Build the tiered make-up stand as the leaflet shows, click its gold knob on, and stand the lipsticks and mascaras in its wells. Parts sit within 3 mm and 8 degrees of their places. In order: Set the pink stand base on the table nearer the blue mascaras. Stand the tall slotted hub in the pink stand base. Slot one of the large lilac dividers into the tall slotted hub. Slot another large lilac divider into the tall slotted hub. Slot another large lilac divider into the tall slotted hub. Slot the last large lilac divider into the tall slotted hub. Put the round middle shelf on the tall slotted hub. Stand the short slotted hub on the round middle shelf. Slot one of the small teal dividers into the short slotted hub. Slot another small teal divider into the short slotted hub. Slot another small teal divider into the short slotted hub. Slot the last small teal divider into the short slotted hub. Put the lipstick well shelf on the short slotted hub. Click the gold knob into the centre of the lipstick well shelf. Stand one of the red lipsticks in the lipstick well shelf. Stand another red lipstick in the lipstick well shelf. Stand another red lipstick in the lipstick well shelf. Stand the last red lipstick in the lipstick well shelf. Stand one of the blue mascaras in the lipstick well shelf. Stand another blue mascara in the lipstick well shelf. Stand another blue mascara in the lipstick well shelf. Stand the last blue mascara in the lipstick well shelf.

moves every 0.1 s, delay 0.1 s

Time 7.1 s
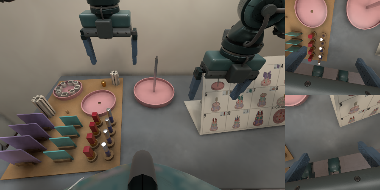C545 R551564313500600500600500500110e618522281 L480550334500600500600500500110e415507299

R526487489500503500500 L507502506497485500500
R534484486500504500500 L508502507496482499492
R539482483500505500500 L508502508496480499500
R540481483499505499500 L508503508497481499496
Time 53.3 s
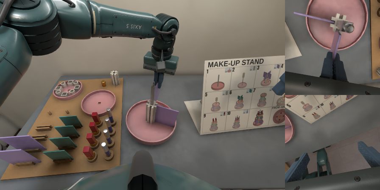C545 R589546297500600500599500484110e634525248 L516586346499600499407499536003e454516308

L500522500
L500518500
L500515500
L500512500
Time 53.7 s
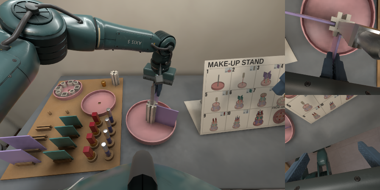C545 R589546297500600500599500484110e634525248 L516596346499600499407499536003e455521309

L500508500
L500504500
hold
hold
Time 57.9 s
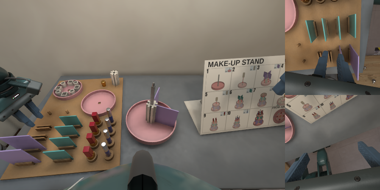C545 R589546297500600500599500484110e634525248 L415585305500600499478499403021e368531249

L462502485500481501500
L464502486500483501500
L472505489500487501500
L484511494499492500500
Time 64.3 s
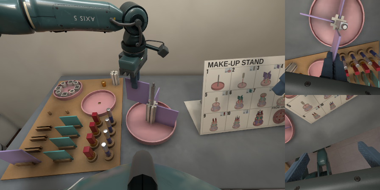C545 R589546297500600500599500484110e634525248 L494576337499600500464499407003e427512305

L501534499
L501533500
L501529500
L501524500
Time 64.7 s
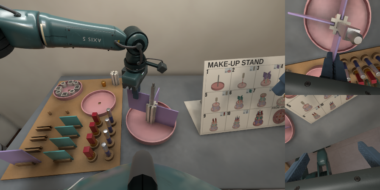C545 R589547297500600500599500484110e634525248 L495590337499600500464499407003e428518307

L501519500
L500516500
L500512500
L500508500
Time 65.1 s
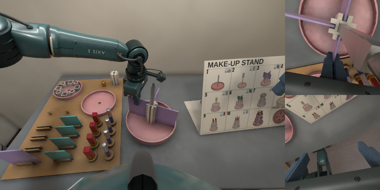C545 R589547297500600500599500484110e634525248 L495599337499600500464499407003e429522309

L500504500
hold
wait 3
L500501500500500500518
hold
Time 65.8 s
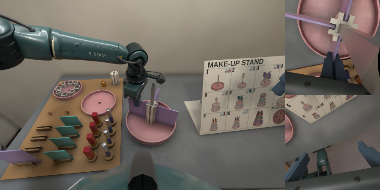C545 R589547297500600500599500484110e634525248 L495601337499600500464499407003e430524309

hold
hold
hold
hold
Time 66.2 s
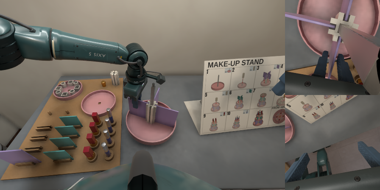C545 R589547297500600500599500484110e634525248 L495601337499600500464499407021e430524309

L500494500
L500484500
L498474499500501500500
L496468497500504500500
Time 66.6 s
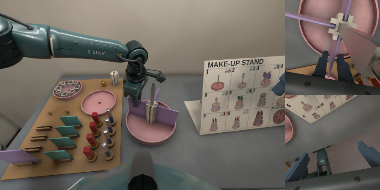C545 R589547297500600500599500484110e634525248 L495599337499600500464499407021e429522309

L491472495500508500500
L484483491500513500500
L478494489500517500500
L477499488500519500500
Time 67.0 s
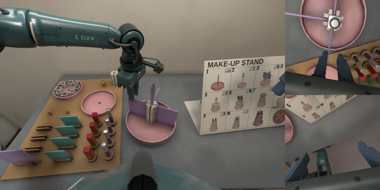C545 R589547297500600500599500484110e634525248 L491587334499600500453499412021e424517306

L477500488500519500500
L478500488500518500500
L477500488500519500500
L477500488500519500500
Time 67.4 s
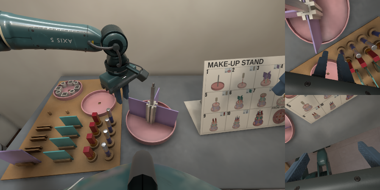C545 R589547297500600500599500484110e634525248 L481587329499600501431500428021e413517302

L478500488500518500500
L478501488500518500500e480499487
L478501488500518501500
L477500488500519501500
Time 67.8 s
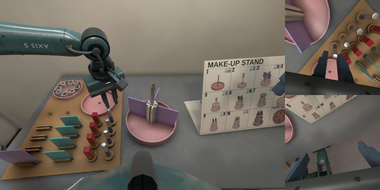C545 R589547297500600500599500484110e634525248 L472587324500600501414500450021e403518297

L477500488500519500500
L477500488499518500500
L478500488499518500500
L478500488500518500500
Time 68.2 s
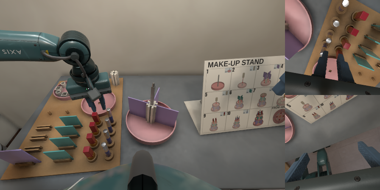C545 R589546297500600500599500484110e634525248 L462587319500600501403500475021e394519290

L477500488500519500500
L477500488500518501500
L478500488500518501500
L478500488500519500500
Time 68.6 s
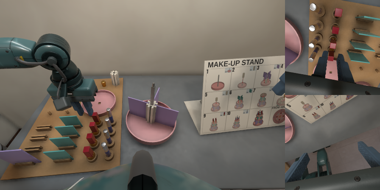C545 R589546297500600500599500484110e634525248 L452587314500600501400500502021e385522282

L477500488500519500500
L476500488500519500500
L477500488500518500500
L478500488500518501500
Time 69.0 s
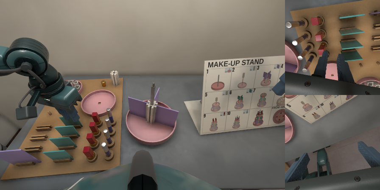C545 R589546297500600500599500484110e634525248 L443587308501600501405500530021e377525271

L478500488500519501500
L478500488499519500500
L477500488499518500500
L477500488500519501500
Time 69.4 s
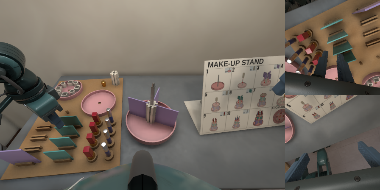C545 R589546297500600500599500484110e634525248 L433587303501600500416500555021e371529260

L477500488500519501500
L477500488500519500500
L477500488500518500500
L477501488500518501500
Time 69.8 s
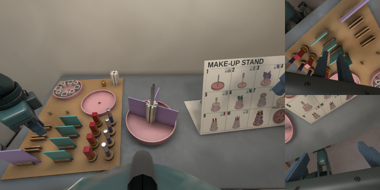C545 R589546297500600500599500484110e634525248 L423587298501600500435500576021e367534247

L478501488499519501500
L477500488499519500500
L477500488500519500500
L477500488500519501500e501515472
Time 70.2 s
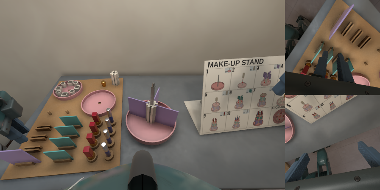C545 R589546297500600500599500484110e634525248 L414587293501600499458501591021e366539235

L478501488500518501500
L479501489500517500500
L483504491500514500500
L490509495500508501500
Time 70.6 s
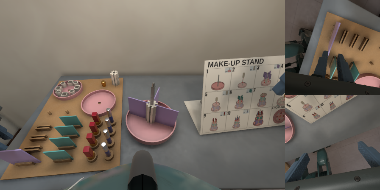C545 R589546297500600500599500484110e634525248 L404587288501600500483500599021e367545224

L496510498499504501500
L499506500
L500501500500500500500
L500500500
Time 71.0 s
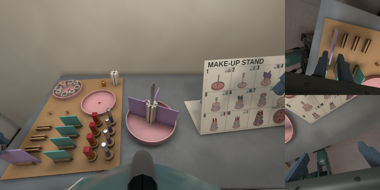C545 R589546297500600500599500484110e634525248 L401590286500600499492501600021e368546221

hold
hold
L500508500
L500516500500500499500
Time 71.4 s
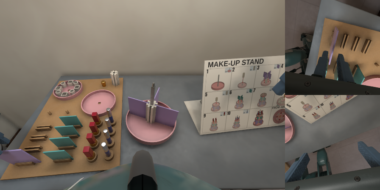C545 R589546297500600500599500484110e634525248 L401590286500600499491501600021e368546221

L499522500
L499523500e501503497
L500520500
L500513500
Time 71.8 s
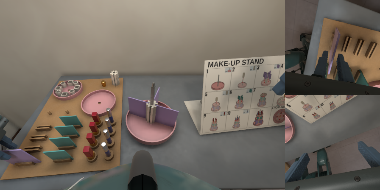C545 R589546297500600500599500484110e634525248 L401600286501600499491501600021e368546219

L500506500
hold
hold
L500500500500500500479
hold
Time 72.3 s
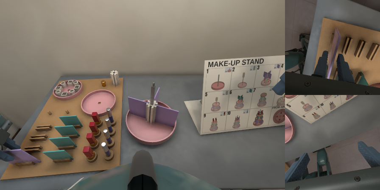C545 R589546297500600500599500484110e634525248 L401602286501600499491501600021e368546219

hold
hold
hold
hold
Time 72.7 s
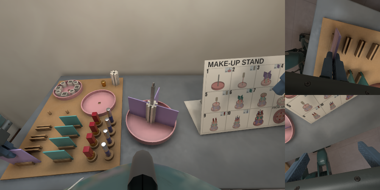C545 R589546297500600500599500484110e634525248 L401602286501600499491501600004e368546219

L500490500
L500478500
L501468500
L503463501500502500500
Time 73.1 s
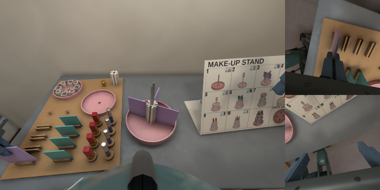C545 R589546297500600500599500484110e634525248 L401596286501600500491501600003e368546219

L509461502500505500500
L515462504500508500500
L523467506499512500500
L529475508499517500500
